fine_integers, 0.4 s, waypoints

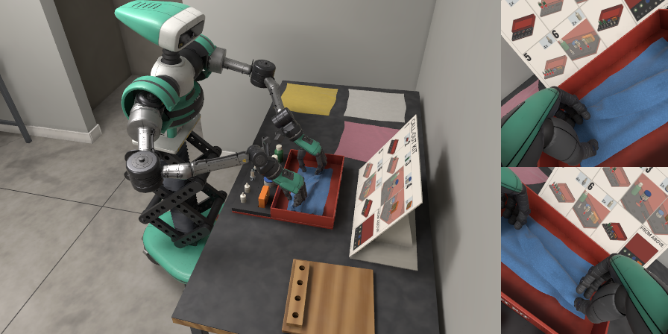R 560 -297 60, 1 9 -100, 99 12 2, 5, tips 15 37 124, 21 57 125, 4 57 125, -12 57 122, -27 59 109. L 593 -109 29, 7 -10 -99, -99 10 -8, 32, tips 15 -23 124, 21 -70 125, 4 -70 125, -13 -71 122, -27 -73 109. Base. Camera 722 -1254 975, -23 74 -63, 96 26 -5
56028,-29746,5971,-20479,-23121,-1129,467,1521,3708,12432,2119,5661,12488,401,5688,12509,-1213,5729,12157,-2728,5915,10933,59299,-10878,2921,20859,-23212,1810,3226,1530,-2309,12425,2100,-7024,12541,407,-7047,12527,-1276,-7118,12186,-2746,-7296,10928,0,0,0

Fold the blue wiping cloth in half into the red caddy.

56083,-29756,5930,-20475,-23116,-1123,504,1532,3673,12442,2118,5668,12488,403,5696,12507,-1211,5737,12155,-2722,5923,10932,59689,-10882,2478,20866,-23182,1679,4746,1435,-1152,12527,2099,-7366,12541,408,-7394,12562,-1275,-7457,12185,-2745,-7637,10927,-46,-5,2
